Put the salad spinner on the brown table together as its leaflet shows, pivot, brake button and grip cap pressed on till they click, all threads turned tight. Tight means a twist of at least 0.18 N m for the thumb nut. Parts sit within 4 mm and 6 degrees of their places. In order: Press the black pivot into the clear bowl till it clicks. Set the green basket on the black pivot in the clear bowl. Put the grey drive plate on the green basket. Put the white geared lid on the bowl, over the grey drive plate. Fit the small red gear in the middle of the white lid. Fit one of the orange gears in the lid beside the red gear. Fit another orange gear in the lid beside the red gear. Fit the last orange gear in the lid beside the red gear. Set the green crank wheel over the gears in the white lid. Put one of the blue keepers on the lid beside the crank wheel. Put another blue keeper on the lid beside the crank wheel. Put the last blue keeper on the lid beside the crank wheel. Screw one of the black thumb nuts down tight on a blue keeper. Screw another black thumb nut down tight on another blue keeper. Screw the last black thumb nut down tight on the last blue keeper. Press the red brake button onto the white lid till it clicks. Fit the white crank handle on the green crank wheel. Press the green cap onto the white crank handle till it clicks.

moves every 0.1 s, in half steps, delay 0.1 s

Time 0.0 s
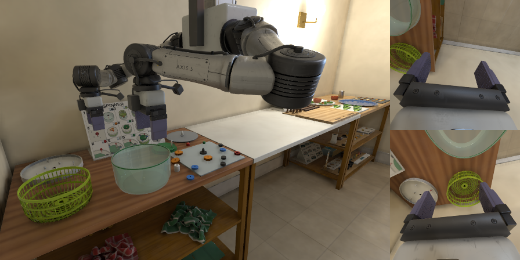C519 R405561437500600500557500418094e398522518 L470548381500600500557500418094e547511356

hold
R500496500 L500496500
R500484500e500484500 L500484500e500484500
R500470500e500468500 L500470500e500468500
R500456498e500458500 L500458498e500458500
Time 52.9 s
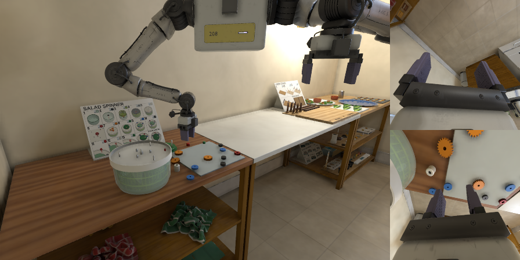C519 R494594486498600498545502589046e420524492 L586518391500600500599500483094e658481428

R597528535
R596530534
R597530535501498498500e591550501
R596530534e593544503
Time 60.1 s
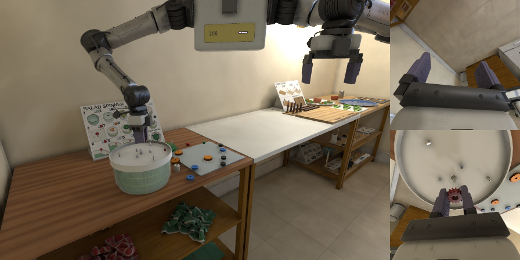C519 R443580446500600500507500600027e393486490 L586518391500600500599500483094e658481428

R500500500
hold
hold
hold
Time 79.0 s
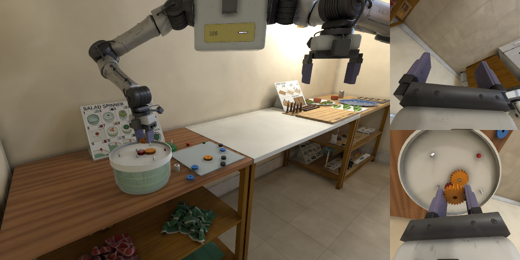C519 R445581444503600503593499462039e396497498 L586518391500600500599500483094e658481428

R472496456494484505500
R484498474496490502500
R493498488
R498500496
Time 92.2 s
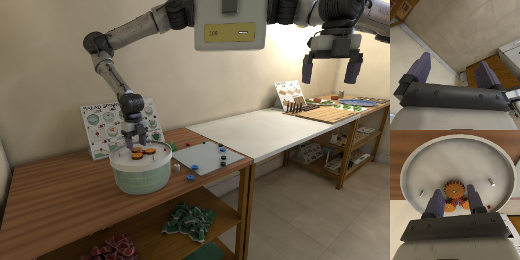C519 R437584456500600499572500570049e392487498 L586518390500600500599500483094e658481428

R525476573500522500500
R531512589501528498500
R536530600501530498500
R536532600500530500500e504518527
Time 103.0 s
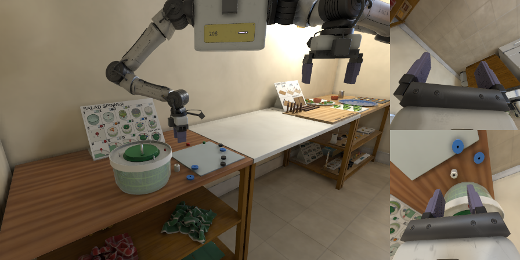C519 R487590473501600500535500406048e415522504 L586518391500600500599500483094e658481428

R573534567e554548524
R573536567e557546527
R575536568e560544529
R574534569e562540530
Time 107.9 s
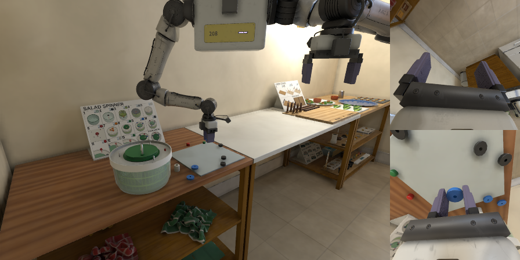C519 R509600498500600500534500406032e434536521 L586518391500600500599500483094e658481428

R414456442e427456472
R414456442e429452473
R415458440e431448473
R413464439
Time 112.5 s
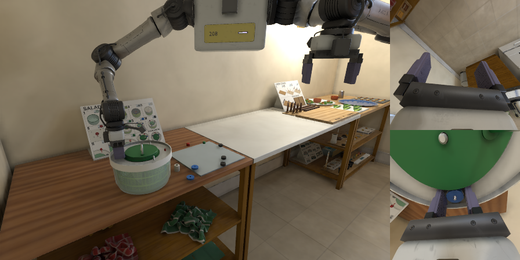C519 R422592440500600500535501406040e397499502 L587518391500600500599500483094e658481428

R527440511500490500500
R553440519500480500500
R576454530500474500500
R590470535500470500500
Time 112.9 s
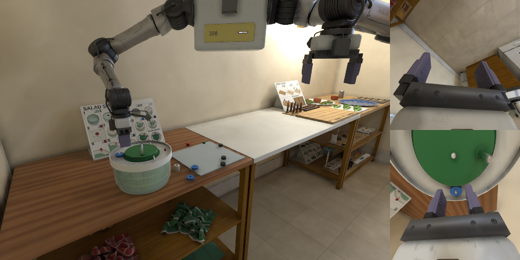C519 R433579444499600500546500411048e394494504 L586518391500600500599500483094e658481428

R596486536501468498500
R596498536501468498500
R596510536500466500500
R596518536500466500500
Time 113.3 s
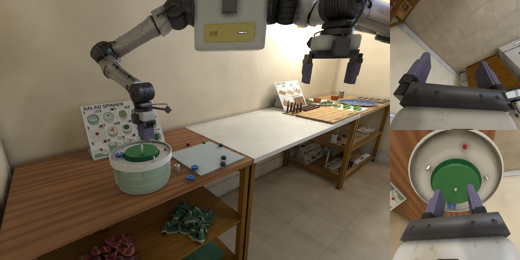C519 R456579453499600500569500428048e398500502 L586518391500600500599500483094e658481428

R595524535502466501500e535552478
R592528536500468500500e538554475
R588536534501468498500e545556480
R586546534501466498500e551558482
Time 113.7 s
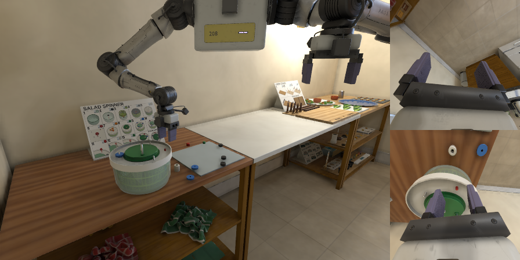C519 R475586460500600500585501447048e406512498 L586518391500600500599500483094e658481428

R579558530500470500500
R573568528500476500500
R562576526500482500500
R553578522500484500500
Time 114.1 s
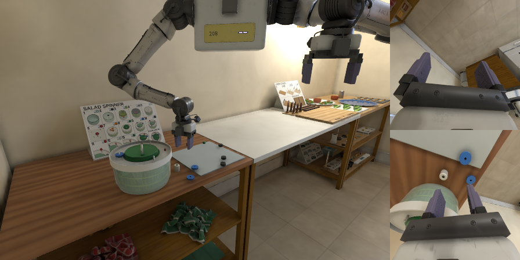C519 R489599466499600500592501461048e419525496 L586518391500600500599500483094e658481428

R542570516500486500500
R533558512500488500500e539526493
R520542509500492500500e526516491
R511526505500496500500
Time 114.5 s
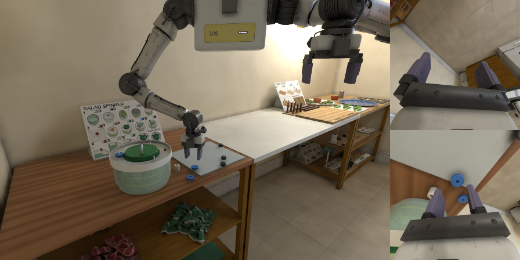C519 R497613469499600500595501470048e428531494 L587518391500600500599500483094e658481428

R505510503
R503502502
R500500500
hold
hold
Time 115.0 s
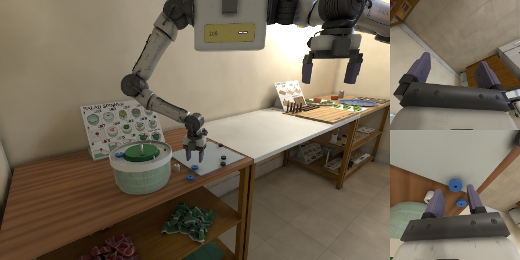C519 R497614469499600500595501470048e429532494 L586518391500600500599500483094e658481428

hold
hold
R499516497499500497500
R499532494
R501536496
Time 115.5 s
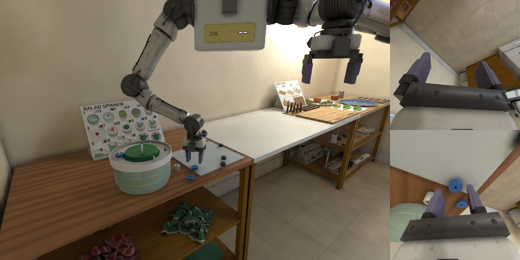C519 R497618468500600500595500470048e430532494 L586518391500600500599500483094e658481428

R501532498
R500526500
R500518500
R501508498
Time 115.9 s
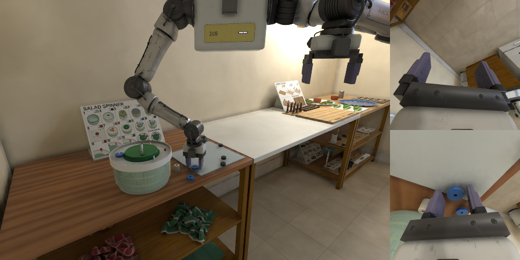C519 R497623468500600500595500470048e433534495 L586518391500600500599500483094e658481428

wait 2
R500500500500500500460
R500500500500500500460
R500500500500500500460
R500500500500500500460
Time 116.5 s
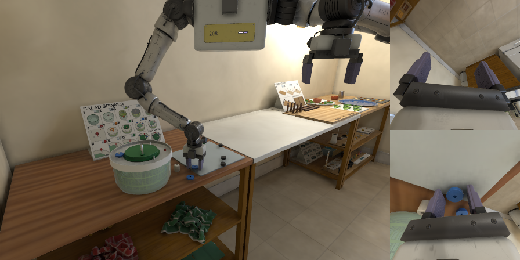C519 R497623468500600500595500470034e433534495 L586518391500600500599500483094e658481428

R500500500500500500466
hold
hold
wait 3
R499476502
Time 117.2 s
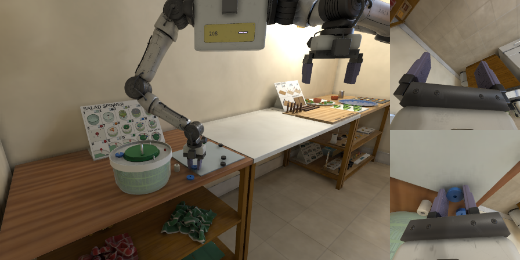C519 R497623468500600500595500470033e433534495 L586518391500600500599500483094e658481428

R499448502
R498424499e467478495
R499408497e463474490
R499398497e464474492
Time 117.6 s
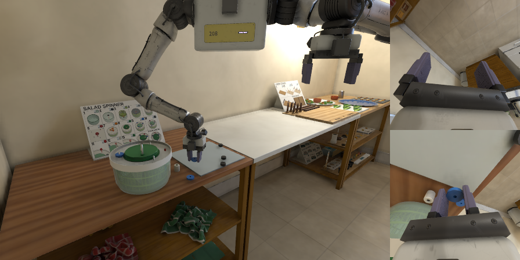C519 R497605468501600500595499470033e426530494 L586518391500600500599500483094e658481428

R494396501e466474494
R477404501e459466496
R455418498500498500500
R425448497500494500500
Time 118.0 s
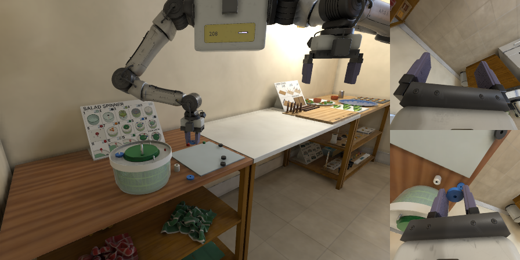C519 R491586468501600500596499471033e417522494 L586518391500600500599500483094e658481428

R402474499500494500500
R392486499500494500500
R393488497502494501500
R396488497500494500500e442418528
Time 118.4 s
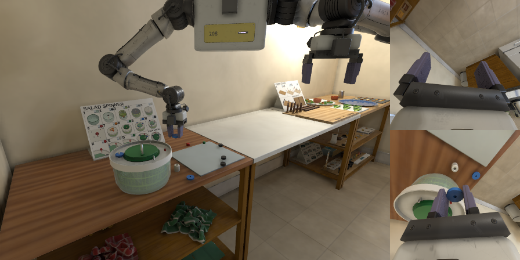C519 R471583468501600500597499475033e402507501 L586518391500600500599500483094e658481428

R399490499499494502500
R409490499499494502500
R427492501500496500500
R450494500500498500500
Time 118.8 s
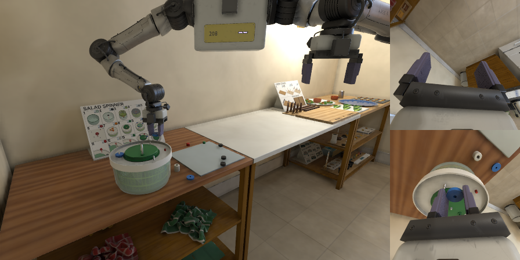C519 R450581468500600500598500479033e393492507 L586518391500600500599500483094e658481428

R470496499500498500500
R487500498
hold
R500500500
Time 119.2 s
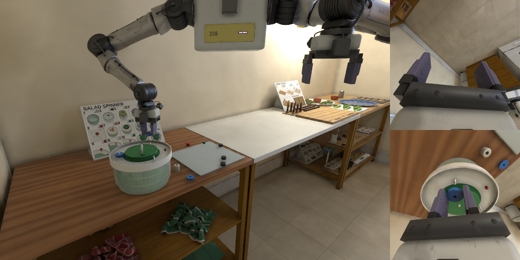C519 R447580467500600500598500480033e392489508 L586518391500600500599500483094e658481428

hold
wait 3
R500518500
R500536500502500501500
R500540500
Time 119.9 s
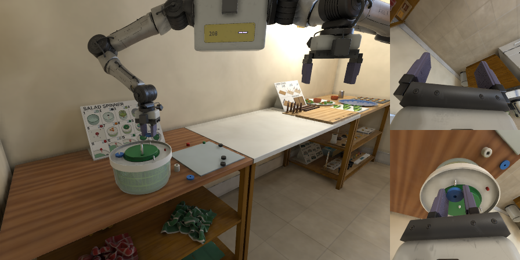C519 R447584467500600500598500480033e393492507 L586518391500600500599500483094e658481428

R500532500
R500528500
R502526501
R500524500
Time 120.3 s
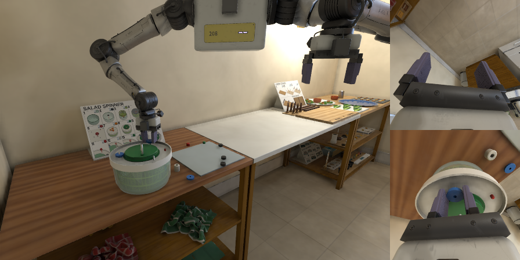C519 R447591467500600501598500480033e395496506 L586518391500600500599500483094e658481428

R500518500
R500510500
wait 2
R500504500500500500510
R500504500500500500507
hold
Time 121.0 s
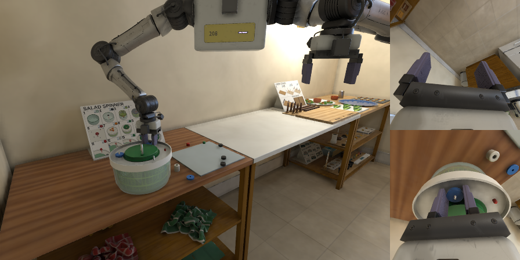C519 R447593467500600501598500480033e396497506 L586518391500600500599500483094e658481428

hold
hold
hold
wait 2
R502478501
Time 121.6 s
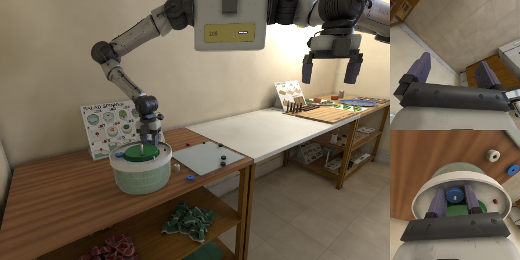C519 R447593467500600500598500480040e396497506 L586518391500600500599500483094e658481428

R508456498500496500508
R532452485500480500500
R558462474500464500500e510514463
R584484465500452500500e527538443
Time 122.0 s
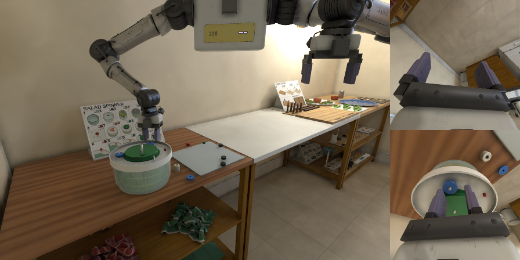C519 R456584464500600500600500498048e395496503 L586518391500600500599500483094e658481428

R592502464500446500500e541554433
R595512463500442500500
R594512462500440500500
R591514463500444500500
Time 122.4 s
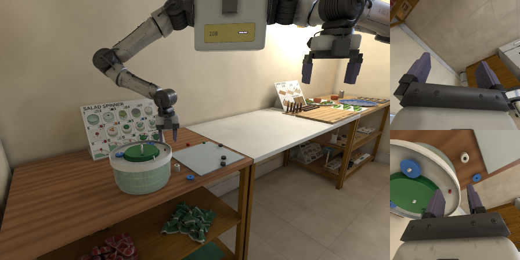C519 R474586457500600500593500536048e406508488 L586518391500600500599500483094e658481428

R583520467500450500500
R570546472500460500500
R552570480500472500500e559538460
R535582488501480498500
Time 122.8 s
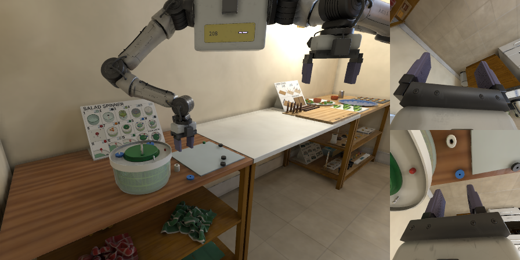C519 R490598450500600500577500564048e419517477 L586518391500600500599500483094e658481428

R521580490500486500500
R509574497500494500500
R506564499
R500546500
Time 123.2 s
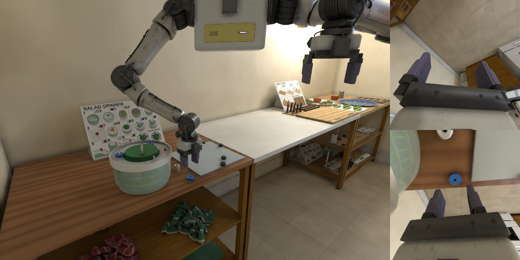C519 R492612449500600501574500567048e427524475 L586518391500600500599500483094e658481428

R500528500
R499512502
hold
hold
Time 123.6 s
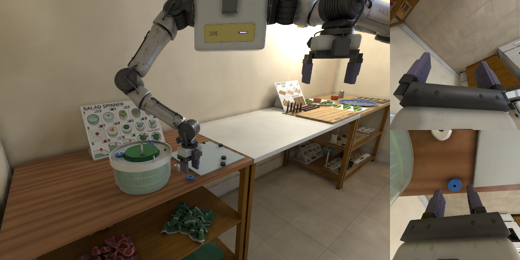C519 R492616449500600500574500567048e429525476 L586518391500600500599500483094e658481428

hold
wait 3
R499516497
R501532496498500499500
R504538498
